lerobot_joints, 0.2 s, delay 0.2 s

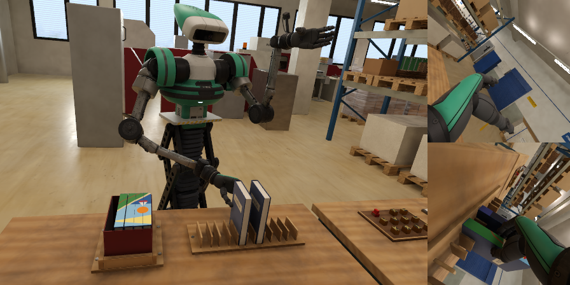R joints 18 33 -62 91 -60 -33 16, 514 -95 106, 92 -33 -22, 32 94 -9, 22, tips 15 27 125, 21 66 126, 4 64 126, -12 63 122, -28 65 109. L joints 50 1 1 128 6 -80 90, 504 178 747, 74 -66 12, -66 -75 -8, 96, tips 15 12 123, 21 -106 124, 4 -106 125, -13 -107 122, -28 -104 102. Torso joints 433. Base. Camera 1193 -705 662, -77 55 -33, 55 83 9
{"right_j1.pos": 18.1, "right_j2.pos": 32.8, "right_j3.pos": -62.0, "right_j4.pos": 90.6, "right_j5.pos": -60.4, "right_j6.pos": -32.8, "right_j7.pos": 15.8, "right_grip.pos": 23, "right_thumb_x.pos": 14.8, "right_thumb_y.pos": 27.5, "right_thumb_z.pos": 125.2, "right_index_x.pos": 21.1, "right_index_y.pos": 65.5, "right_index_z.pos": 126.1, "right_middle_x.pos": 3.8, "right_middle_y.pos": 64.2, "right_middle_z.pos": 125.8, "right_ring_x.pos": -12.5, "right_ring_y.pos": 63.3, "right_ring_z.pos": 121.8, "right_little_x.pos": -27.7, "right_little_y.pos": 64.9, "right_little_z.pos": 109.2, "left_j1.pos": 50.2, "left_j2.pos": 0.7, "left_j3.pos": 1.2, "left_j4.pos": 128.1, "left_j5.pos": 6.1, "left_j6.pos": -79.9, "left_j7.pos": 89.8, "left_grip.pos": 100, "left_thumb_x.pos": 15.1, "left_thumb_y.pos": 12.0, "left_thumb_z.pos": 123.1, "left_index_x.pos": 21.1, "left_index_y.pos": -105.6, "left_index_z.pos": 124.2, "left_middle_x.pos": 4.0, "left_middle_y.pos": -106.2, "left_middle_z.pos": 125.3, "left_ring_x.pos": -12.6, "left_ring_y.pos": -106.9, "left_ring_z.pos": 121.5, "left_little_x.pos": -28.1, "left_little_y.pos": -104.4, "left_little_z.pos": 102.2, "t1.pos": 432.8, "forward.pos": 0.0, "left.pos": 0.0, "turn_left.pos": 0.0}

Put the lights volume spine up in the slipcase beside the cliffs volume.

{"right_j1.pos": 18.1, "right_j2.pos": 32.8, "right_j3.pos": -62.0, "right_j4.pos": 90.6, "right_j5.pos": -60.4, "right_j6.pos": -32.8, "right_j7.pos": 15.7, "right_grip.pos": 5, "right_thumb_x.pos": 19.9, "right_thumb_y.pos": 66.7, "right_thumb_z.pos": 106.0, "right_index_x.pos": 20.2, "right_index_y.pos": 46.3, "right_index_z.pos": 117.8, "right_middle_x.pos": 4.8, "right_middle_y.pos": 56.7, "right_middle_z.pos": 121.2, "right_ring_x.pos": -12.6, "right_ring_y.pos": 58.8, "right_ring_z.pos": 120.0, "right_little_x.pos": -27.7, "right_little_y.pos": 64.7, "right_little_z.pos": 109.2, "left_j1.pos": 50.2, "left_j2.pos": 0.7, "left_j3.pos": 1.3, "left_j4.pos": 128.2, "left_j5.pos": 6.1, "left_j6.pos": -79.9, "left_j7.pos": 89.8, "left_grip.pos": 100, "left_thumb_x.pos": 15.1, "left_thumb_y.pos": 12.0, "left_thumb_z.pos": 123.1, "left_index_x.pos": 21.1, "left_index_y.pos": -105.6, "left_index_z.pos": 124.2, "left_middle_x.pos": 4.0, "left_middle_y.pos": -106.2, "left_middle_z.pos": 125.3, "left_ring_x.pos": -12.6, "left_ring_y.pos": -106.9, "left_ring_z.pos": 121.5, "left_little_x.pos": -28.1, "left_little_y.pos": -104.4, "left_little_z.pos": 102.2, "t1.pos": 432.9, "forward.pos": 0.0, "left.pos": -0.1, "turn_left.pos": 0.0}
